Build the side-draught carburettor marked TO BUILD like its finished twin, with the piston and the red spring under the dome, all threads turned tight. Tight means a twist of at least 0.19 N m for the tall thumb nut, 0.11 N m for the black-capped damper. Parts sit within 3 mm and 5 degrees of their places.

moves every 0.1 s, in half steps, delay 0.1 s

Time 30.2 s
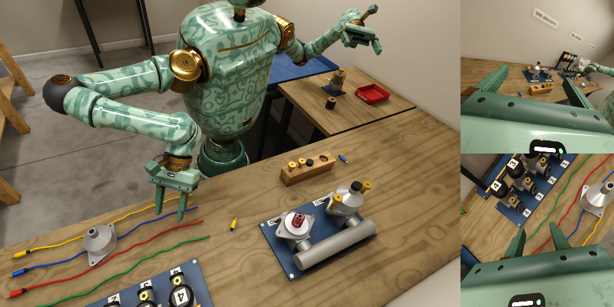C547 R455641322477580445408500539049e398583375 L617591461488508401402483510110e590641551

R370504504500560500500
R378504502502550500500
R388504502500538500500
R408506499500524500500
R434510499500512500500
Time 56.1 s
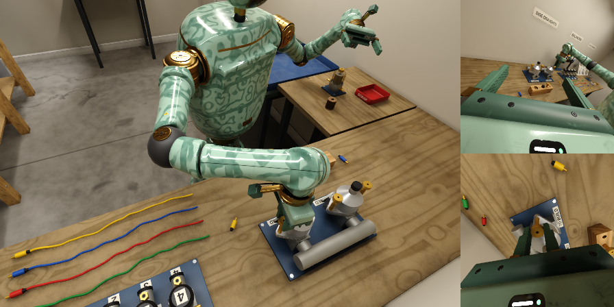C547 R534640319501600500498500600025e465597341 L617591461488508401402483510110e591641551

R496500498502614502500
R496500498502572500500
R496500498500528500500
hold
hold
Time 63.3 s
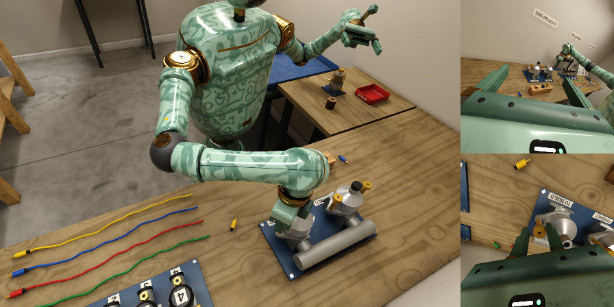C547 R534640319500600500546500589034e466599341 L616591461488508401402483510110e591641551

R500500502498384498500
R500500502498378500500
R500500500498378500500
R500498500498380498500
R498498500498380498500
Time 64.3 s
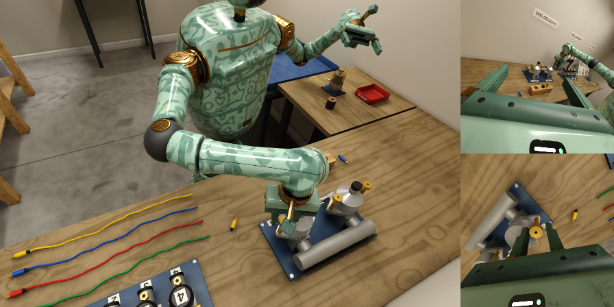C547 R534640319500600500401500486034e464590341 L617591461489508401402483510110e591641551

R500498500498378500500
R500500502498380500500
R500500502498380498500
R498500502500380498500
R500498500500380500500
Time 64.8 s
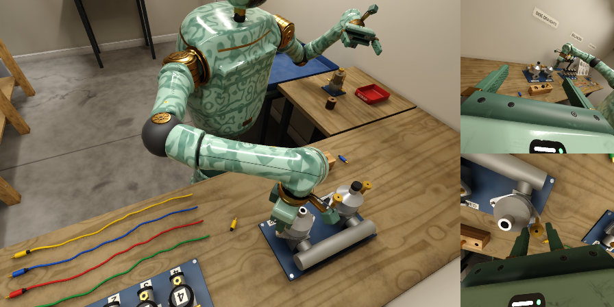C547 R534640319500600500469500405034e464586342 L617591461489508401402483510110e591641551

R500498500498380500500
R500498500498380498500
R498500502498380498500
R500498500498378498500
R500500500498378500500
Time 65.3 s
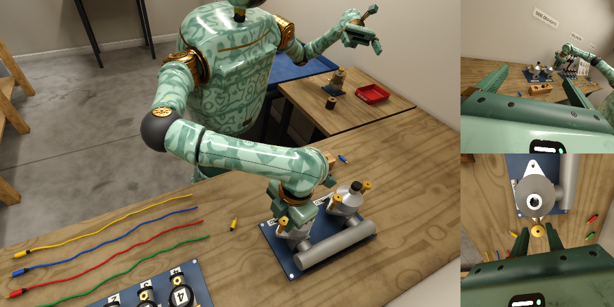C547 R534640319500600500572500430034e464583342 L616591461489508401402483510110e591641551

R500500500498380500500
R500498502498388498500
R500498502500428498500
R498498500500474500500
hold
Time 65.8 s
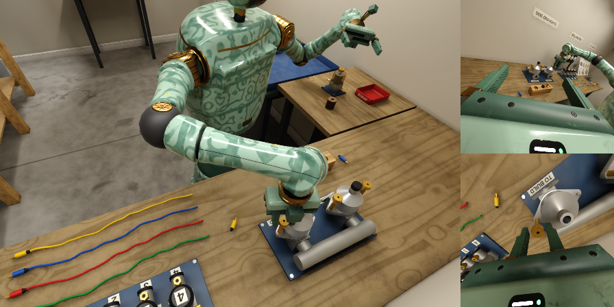C547 R534640319500600500599500511034e464581342 L616591461489508401402483510110e591641551

hold
R500500500500550500489
R500500500502600502500
R498500500502620502500
R496500500502620500500
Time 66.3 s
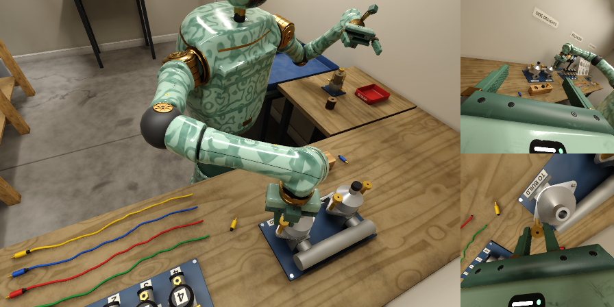C547 R534640319500600500594500466026e465583342 L617591461489508401402483510110e591641551

R496500500502622500500
R496500500502622502500
R494500500502622502500
R494500502502620502500
R494500502502620502500
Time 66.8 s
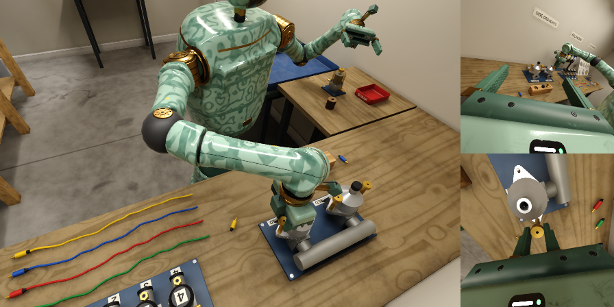C547 R534640319500600500510500401026e464586342 L617591461489508401402483510110e591641551

R496500502502622502500
R498500500502622500500
R498500500502620500500
R498500498502620502500
R498500498502622502500
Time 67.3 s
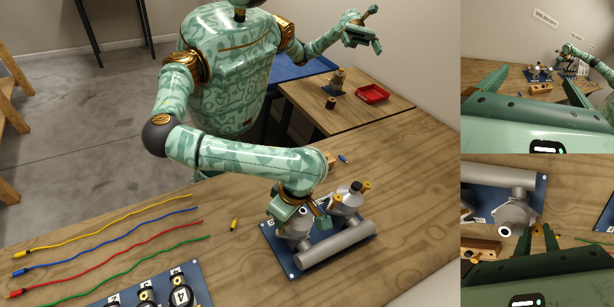C547 R534641319500600500415500447025e464589341 L617591461489508401402483510110e591641551

R496500496502622500500
R496500496502622500500
R494500496502620502500
R494500498502620502500
R494500498500622502500e502524500
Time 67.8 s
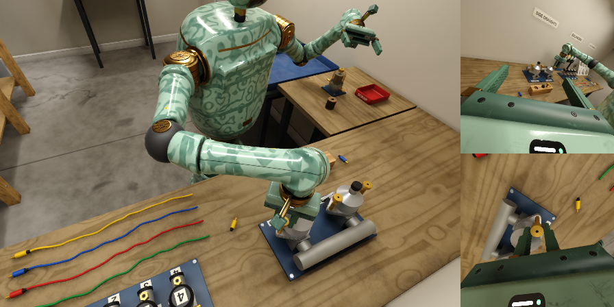C547 R534641319500600500415500553025e465593341 L617591461489508401402483510110e591641551

R494500498500622502500
R494500500502620502500
R496500500502620500500
R496500500502620500500
R496500498502614502509
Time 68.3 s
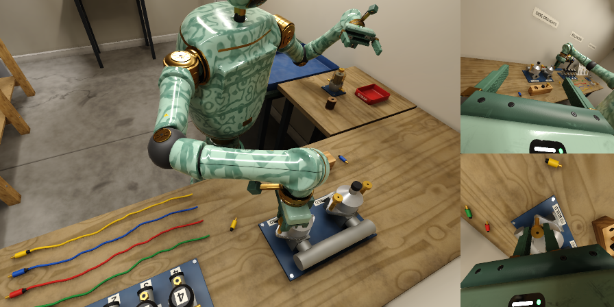C547 R534641319501600500511500599025e465599341 L617591461489508401402483510110e591641551

R496500498500570502500
R498500498500516500500
R500500502500452500500
R500498502498406500500
R500498502498386500500
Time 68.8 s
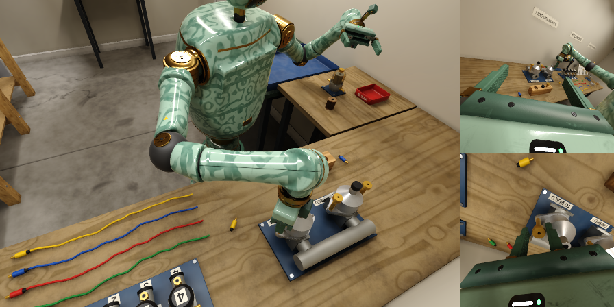C547 R534641319500600500528500596034e465599341 L616591461488508401402483510110e591641551

R500498500500382500500
R500500500500380500500
R500500500498382498500
R498498502498382498500
R498498502498382498500
